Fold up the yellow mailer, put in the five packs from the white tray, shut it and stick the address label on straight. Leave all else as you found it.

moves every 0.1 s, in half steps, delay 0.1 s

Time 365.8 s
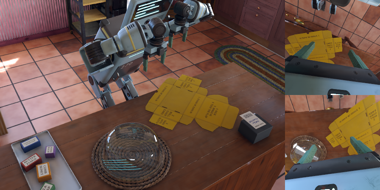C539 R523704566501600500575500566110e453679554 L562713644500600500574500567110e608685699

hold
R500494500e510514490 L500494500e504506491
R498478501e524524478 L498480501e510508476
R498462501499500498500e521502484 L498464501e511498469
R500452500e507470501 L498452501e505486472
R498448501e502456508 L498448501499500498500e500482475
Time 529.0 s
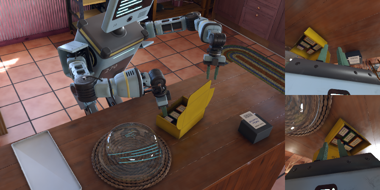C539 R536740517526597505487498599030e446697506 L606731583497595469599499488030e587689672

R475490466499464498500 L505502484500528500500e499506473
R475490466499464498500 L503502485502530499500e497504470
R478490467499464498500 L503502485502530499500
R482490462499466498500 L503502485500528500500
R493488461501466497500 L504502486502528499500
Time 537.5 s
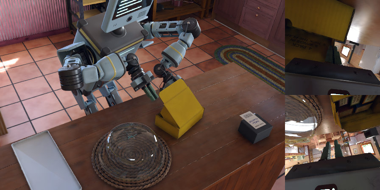C539 R526722524558563448569497572017e432682507 L575749566572532438563507577002e579687644

R561496554519496526540
R560498556518496525540
R558506557519496524540
R553516556519496524500
R542536552519496524500
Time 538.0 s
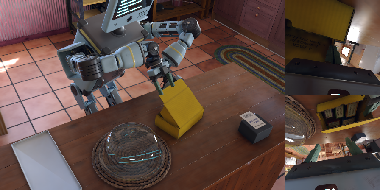C539 R542720538542583464567499574089e454676516 L575749566572532438563507577002e579687644

R530548547519496522500e556520524 L501508502503500505511
R514534526512496514500e530512513
hold
R498500501500500500500
L495496503
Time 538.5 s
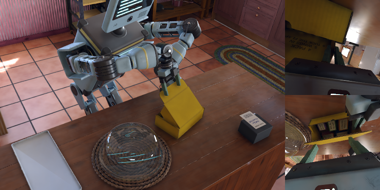C539 R548727548529593476564500576100e466679521 L575751566571534439563508577013e579687644

L471484527
L449472553e499480510
L469472573e504476532
R498502501 L508482578503500501500
R496510505502500504500 L545490555511506508500e535496615
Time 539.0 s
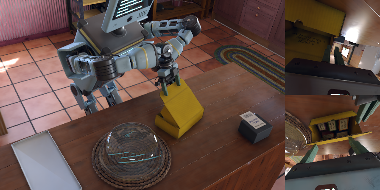C539 R548727548529593476565500576100e466679521 L568746576571534439563508577013e579684648

R491520509506500506500 L565492524519514515500e535512640
R488526511506500508500 L569494497523520517500e522518625
R485526510506500508500 L564496475523520517500e511518585
R485526510506500508500 L554494457523520517500e501504531
R487526509507500510500 L546498446524520519540e497494495
